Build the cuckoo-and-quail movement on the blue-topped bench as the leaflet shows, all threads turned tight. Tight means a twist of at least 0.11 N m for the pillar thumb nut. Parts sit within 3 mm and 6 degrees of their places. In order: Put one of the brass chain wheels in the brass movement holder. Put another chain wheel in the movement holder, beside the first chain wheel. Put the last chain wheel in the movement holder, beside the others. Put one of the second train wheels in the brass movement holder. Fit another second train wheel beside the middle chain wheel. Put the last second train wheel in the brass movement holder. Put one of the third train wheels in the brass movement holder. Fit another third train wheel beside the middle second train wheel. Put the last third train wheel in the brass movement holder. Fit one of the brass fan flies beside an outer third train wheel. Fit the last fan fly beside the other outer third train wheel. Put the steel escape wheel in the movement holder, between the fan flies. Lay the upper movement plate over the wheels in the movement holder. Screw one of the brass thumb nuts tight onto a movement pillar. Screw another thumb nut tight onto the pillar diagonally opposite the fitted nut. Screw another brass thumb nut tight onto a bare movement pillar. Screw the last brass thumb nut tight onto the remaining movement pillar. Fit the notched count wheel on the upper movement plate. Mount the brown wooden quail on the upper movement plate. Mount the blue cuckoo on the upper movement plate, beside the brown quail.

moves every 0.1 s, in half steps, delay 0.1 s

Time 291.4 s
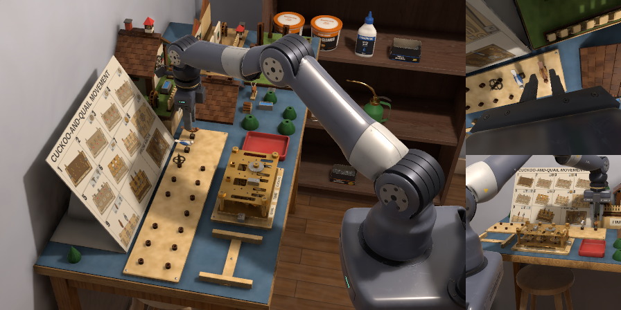C541 R472776597500600500519500598026e533691545

R502516501
R502526499
R501528498
R501524498
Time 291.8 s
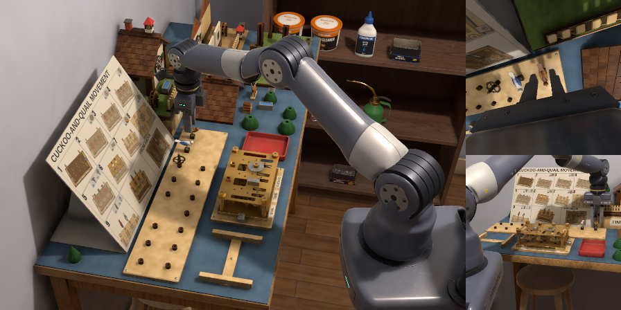C541 R472780597500600500519500598026e532692546

R501518498
R502508499
R502502499
hold
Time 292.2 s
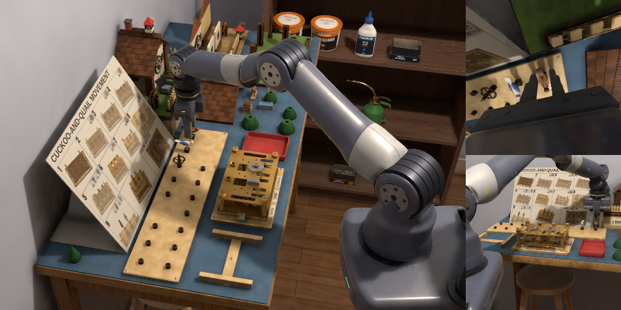C541 R472784597500600500519500598026e532694546

hold
hold
hold
R502498499
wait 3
R502498499502502501474
hold
R501496498500500500500
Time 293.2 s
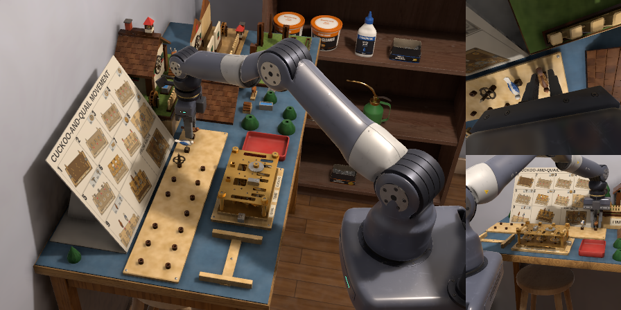C541 R473784597500600500519500598021e532694546

hold
hold
hold
R502492499
R502480501
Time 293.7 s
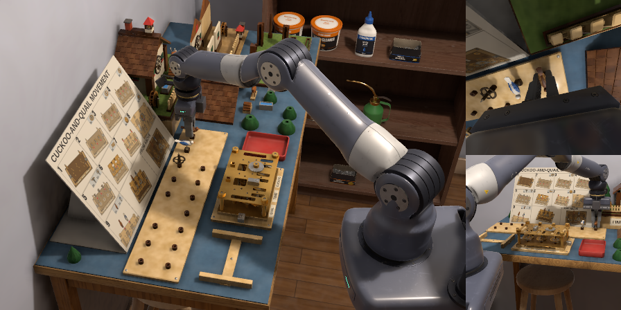C541 R472784597500600500519500598012e532694546

R502458501
R502432499
R504420493
R507422483
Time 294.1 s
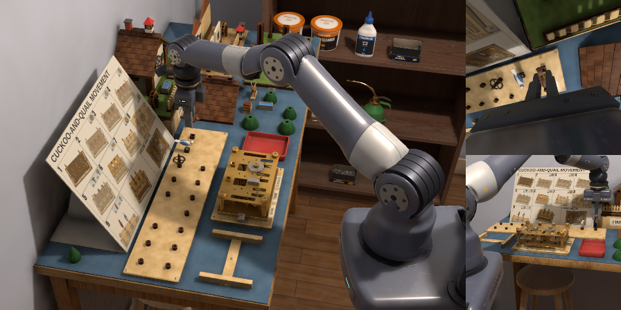C541 R473775597500600500519500598012e533690545

R517440465
R528462442
R536482421
R542492410
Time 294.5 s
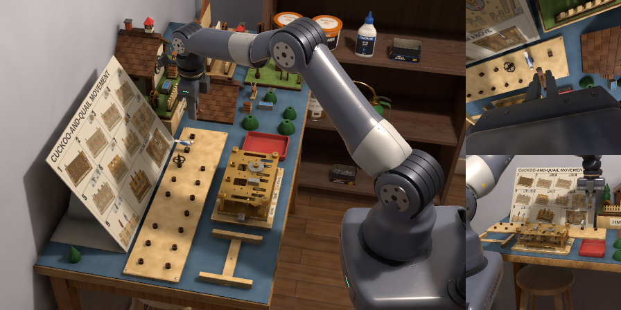C541 R477762587500600500519500598012e538677539

R543496406
R546498403
R547498401
R546498403
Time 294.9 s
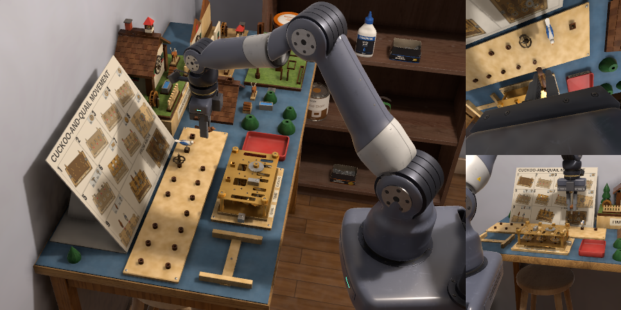C541 R485762570500600500520500598012e545662527

R544498403
R543498404
R541500414
R534502429
